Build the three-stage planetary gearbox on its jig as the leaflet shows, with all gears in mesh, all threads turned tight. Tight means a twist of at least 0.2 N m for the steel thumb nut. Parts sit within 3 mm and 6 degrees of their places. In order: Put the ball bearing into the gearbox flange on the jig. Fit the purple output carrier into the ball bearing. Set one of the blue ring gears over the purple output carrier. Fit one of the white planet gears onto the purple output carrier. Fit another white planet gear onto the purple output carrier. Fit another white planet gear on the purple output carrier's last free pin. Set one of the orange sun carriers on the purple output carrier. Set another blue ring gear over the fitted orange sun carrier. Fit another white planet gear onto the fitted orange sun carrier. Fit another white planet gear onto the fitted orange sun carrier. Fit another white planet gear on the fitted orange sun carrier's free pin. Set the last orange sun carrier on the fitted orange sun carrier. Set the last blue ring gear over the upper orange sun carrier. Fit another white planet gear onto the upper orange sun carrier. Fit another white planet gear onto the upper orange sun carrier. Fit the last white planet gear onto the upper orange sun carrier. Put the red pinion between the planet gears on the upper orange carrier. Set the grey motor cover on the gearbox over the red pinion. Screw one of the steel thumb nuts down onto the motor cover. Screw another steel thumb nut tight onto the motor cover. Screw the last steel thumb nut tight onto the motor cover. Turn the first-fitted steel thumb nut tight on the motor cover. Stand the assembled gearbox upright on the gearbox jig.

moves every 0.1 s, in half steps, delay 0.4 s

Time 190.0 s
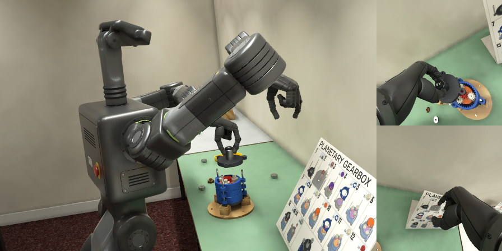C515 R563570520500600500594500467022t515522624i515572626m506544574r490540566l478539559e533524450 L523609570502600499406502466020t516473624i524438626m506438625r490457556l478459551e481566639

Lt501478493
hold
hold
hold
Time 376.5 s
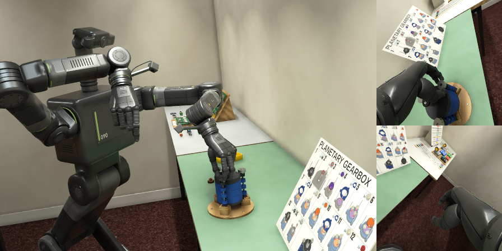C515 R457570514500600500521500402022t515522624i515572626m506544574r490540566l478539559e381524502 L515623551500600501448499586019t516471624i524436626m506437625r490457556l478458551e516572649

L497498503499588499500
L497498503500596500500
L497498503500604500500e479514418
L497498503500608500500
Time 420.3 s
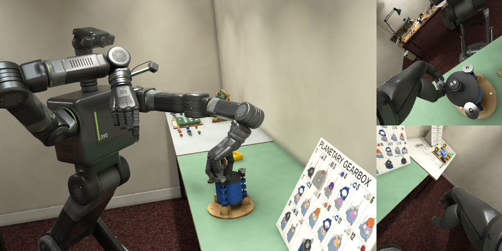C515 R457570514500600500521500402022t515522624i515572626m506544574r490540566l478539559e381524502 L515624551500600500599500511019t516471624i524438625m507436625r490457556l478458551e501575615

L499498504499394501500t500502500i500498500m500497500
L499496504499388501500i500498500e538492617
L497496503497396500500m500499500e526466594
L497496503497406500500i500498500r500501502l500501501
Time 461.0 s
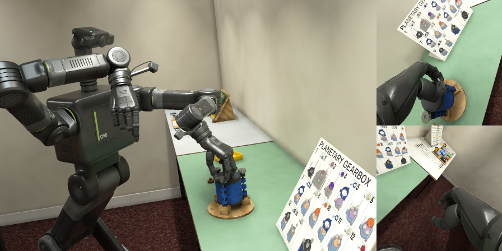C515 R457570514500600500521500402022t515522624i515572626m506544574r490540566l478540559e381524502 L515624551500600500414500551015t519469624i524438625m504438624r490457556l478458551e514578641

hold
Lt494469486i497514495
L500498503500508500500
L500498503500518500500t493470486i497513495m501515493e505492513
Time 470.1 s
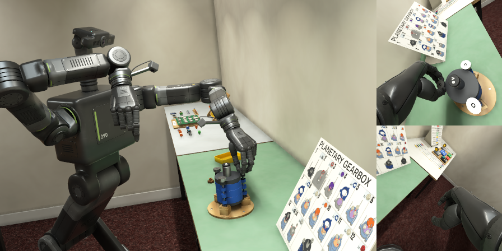C515 R457570514500600500521500402022t515522624i515572626m506544574r490540566l478540559e381524502 L533624565500600501456499590014t517468624i524439625m507439625r490460561l480461555e518572665

L497496500500592500500t497489497i499506499r499499499l500499499
L496498502500590500500i499507498r499499499l500499499
L496496502499566499500i499508498m501505498
L496496502500534500500t497487496r500499499l500499499
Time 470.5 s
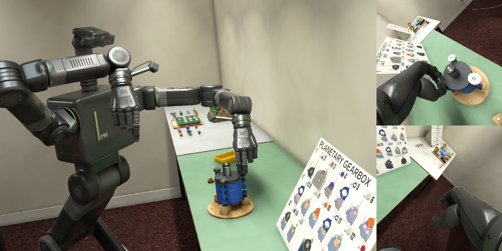C515 R457570514500600500521500402022t515522624i515572626m506544574r490540566l478540559e381524502 L533624565500600500514500599017t518469625i524436625m506438625r490460558l479460553e518577662

L496498504500510500500t496487496m501505498r500499499
hold
hold
L499498504500496500500t497491498i499505499m500504499
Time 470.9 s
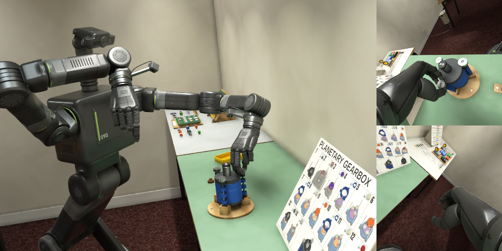C515 R457570514500600500521500402022t515522624i515572626m506544574r490540566l478540559e381524502 L533624564500600500566500575018t518470625i524436626m505439626r490458557l479459552e516581648

L497498503501490499500t499497500i500502500m500501500
L497498503501474499500t500501500i500499500m500499500
L497500503500456500500t500501500i500499500m500499500
L499500504500432500500t500501499i500497499m500498499e508498569
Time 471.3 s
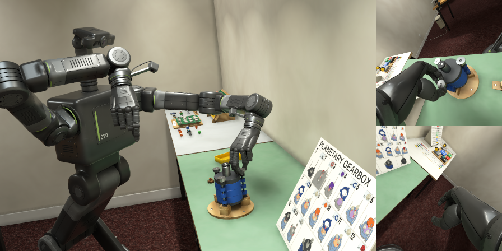C515 R457570514500600500521500402022t515522624i515572626m506544574r490540566l478540559e381524502 L533624564500600500569500573018t518470625i524436626m506438626r490458556l478458551e515581646

L499498504500412500500t501501500i500497500m500498500
L499496501499406499500t501503500i500496500m500496500
L497498500499408499500i500498501m500497500
L499498499500410500500t500502500i500499500r500500501l500500501
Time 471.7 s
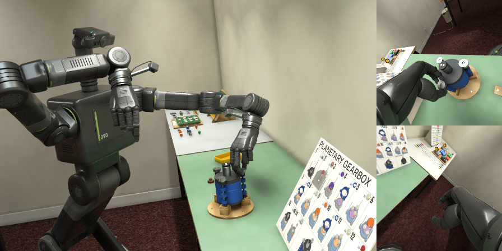C515 R457570514500600500521500402022t515522624i515572626m506544574r490540566l478540559e381524502 L533624564500600500556500583022t518473625i524435626m506437626r490458556l478458551e516582651

L500498500499410501500t498500500i500501500r500501502l500500503
L500498500499408501500t497499499r500502506l500501504
L500498500500402500500r500501504l501502506
L499496499500394500500
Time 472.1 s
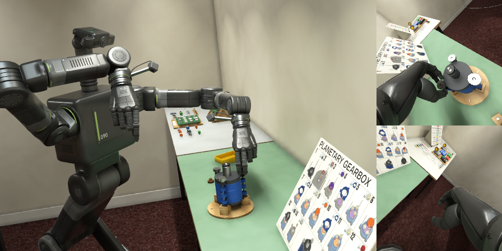C515 R457570514500600500521500402022t515522624i515572626m506544574r490540566l478540559e381524502 L533624565501600501498499600028t519475625i524431626m506433626r490458556l478458551e518579664

L500496500500384500500t499500500r500500502l500500502
L500496500501380499500r500500502l500500502
L500498500501382499500
L499498501501392499500i499500500r500500502e477504403
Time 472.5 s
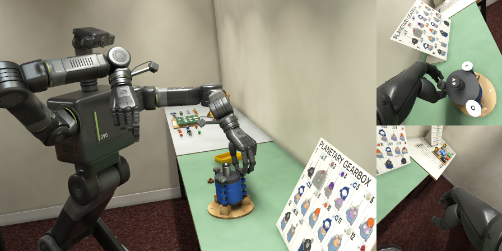C515 R457570514500600500521500402022t515522624i515572626m506544574r490540566l478540559e381524502 L533624565499600501438499579027t516474624i524432626m506432626r490459561l478460555e518576663

L499500504501416499500r500501503l501501501
L497500503503454500500
hold
L499500504501496501500
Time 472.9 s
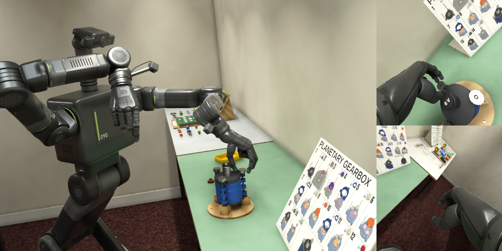C515 R457570514500600500521500402022t515522624i515572626m506544574r490540566l478540559e381524502 L534624564500600499401500510028t515475624i524432626m506432626r490459563l478460559e516577646

hold
hold
L499498501
hold
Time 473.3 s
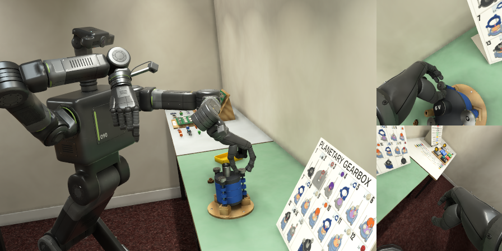C515 R457570514500600500521500402022t515522624i516572626m506544574r490540566l478540559e381524502 L533624564500600500404500473028t515475624i523432626m506432626r490460566l479461560e513577637

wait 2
Lt500495500i500506500m501506500
L499498501
Lt500498500i500507500m500506500
Lt500492498i500503499m500503498l500500499
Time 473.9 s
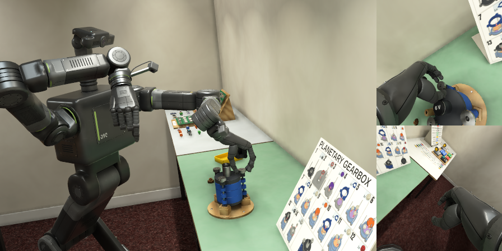C515 R457570514500600500521500402022t515522624i516572626m506544574r490540566l478540559e381524502 L533624564500600500404500472028t515475625i523432626m506432626r490460566l479461560e513577636

L499500501t502476492i499510496m499510494r500499498l500500498
Lt504463484i498515493m499516491r500500497l501500497
Lr500500497
Lt503468486r500500497l501499497
Lt502473489i498511496m500513494r500500497
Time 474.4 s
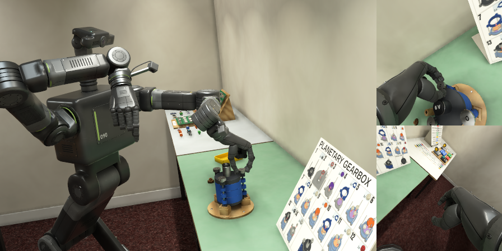C515 R457570514500600500521500402022t515522624i515572626m506544574r490540566l478540559e381524502 L533624564500600500404500472021t515473625i524438626m506437626r490460566l479461560e513577636

Lt503470487i497513495m500515493r500500497l500500498
Lt501476491i498510496m500512495r500500497l500500498
L500496503500508500500t501477492i498509497m499511496l500500498
L500496503500522500500t501478492r500499497l500499498
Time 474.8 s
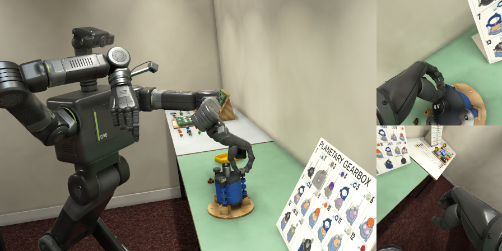C515 R457570514500600500521500402022t515522624i515572626m506544574r490540566l478540559e381524502 L533624564500600500404500472017t516470624i524439625m506437625r490460563l479461556e513578636

L500496503499534499500l500499498
L500498503499540499500t501475491i498511496m500512495
L500498503500534500500t501474490i498512496m500512494r500499499l500499499
Lt500473488i498511495m499513493l500499499
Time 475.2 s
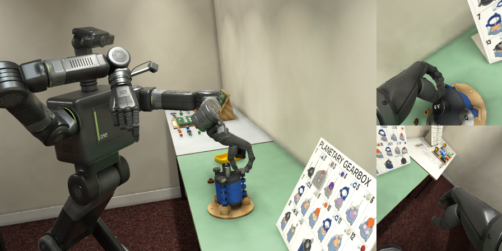C515 R457570514500600500521500402022t515522624i515572626m506544574r490540566l478540559e381524502 L533624564500600500404500473018t516470624i524439625m507437625r490460559l479460554e513577636

Lt498474489i498511496m499513494r499499499
Lt497474489m500512494r499499499
hold
L499498504500502500500t496475490i499510496m500512495r500499499
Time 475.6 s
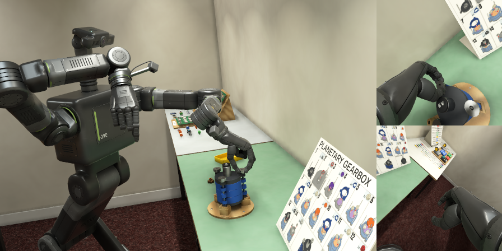C515 R457570514500600500521500402022t515522624i515572626m506544574r490540566l478540559e381524502 L533624564500600500400500497012t519467623i523441624m506439624r490459557l479459552e515577642

L499498504500512500500t495476490m500512495e505492513
L499498504500522500500t494477491i499510496m500512495
L500498503500518500500t494478491
Lt494477491i498511496m499514494
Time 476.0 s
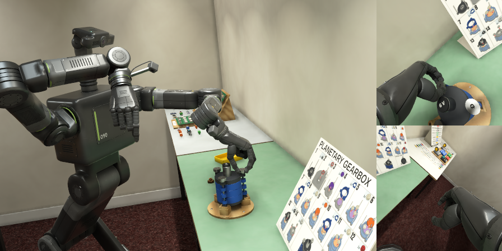C515 R457570514500600500521500402022t515522624i515572626m506544574r490540566l478540559e381524502 L533624564500600500400500499014t519468624i523440625m506438624r490458556l479458551e515577643

Lt494477491i498511497
hold
L499498504t493476491
L499498504499508501500t493477491i498510496m501513494
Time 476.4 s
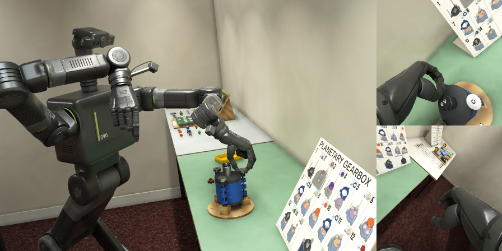C515 R457570514500600500521500402022t515522624i515572626m506544574r490540566l478540559e381524502 L533624564500600501400500509013t519467623i524441624m506438625r490457556l479458551e516576645

L499498504499518501500t492479492i498509497m501512495
L499500504500520500500t491479492i498508497
L499500504500514500500t491480492m501511495
Lt491480493i499507498
Lt490481493
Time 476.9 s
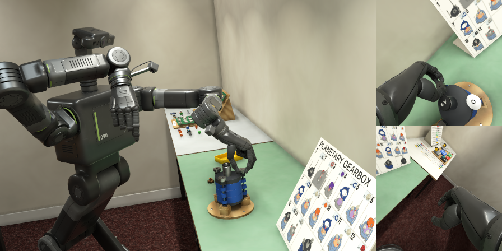C515 R457570514500600500521500402022t515522624i515572626m506544574r490540566l478540559e381524502 L533624564500600500401500511014t519469624i524441625m505438625r490457556l479458551e516576646

Lt490479492i499508497m500513494
L500500506500502500500
L502500507500512500500t504483494i499503499m499511496
L502504507500520500500
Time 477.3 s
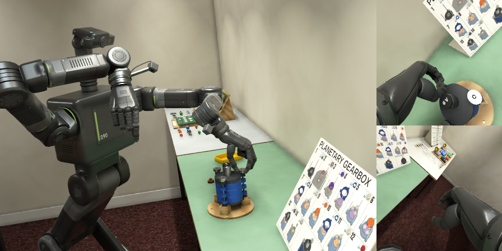C515 R457570514500600500521500402022t515522624i515572626m506544574r490540566l478540559e381524502 L533624564500600500402500520016t518469624i524440625m506437625r490457556l479458551e516576648

L502504507500516497500t505488496
Lt502489496m499510496
Lt501492498i500498501m499509497
Lt500495499i501497502m499507498
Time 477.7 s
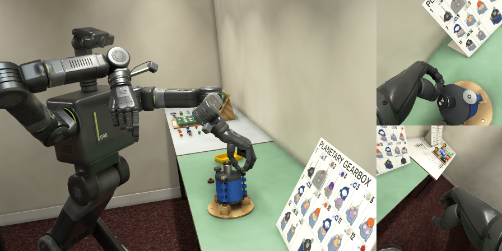C515 R457570514500600500521500402022t515522624i515572626m506544574r490540566l478540559e381524502 L533623563499600500403499524005t512462622i523448622m507437626r490457555l478458551e516576649

L499500504500500500500t499498500i501496502
Lt498500500i501497501m500505499r500500501
Lt498501500i500497500m500504498r500500502l500500501
Lt499500500i500499500m500502499r500500501
